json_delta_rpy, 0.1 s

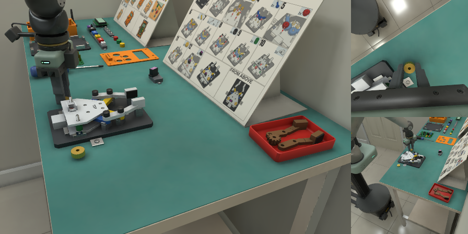R 452 292 21, 0 0 -100, 44 90 0, 23. Camera 410 -401 363, 38 77 -52, 90 -43 3

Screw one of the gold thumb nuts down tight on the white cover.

{"arm": {"position": {"x": -0.2, "y": 0.2, "z": 1.9}, "grip": 0.00}}
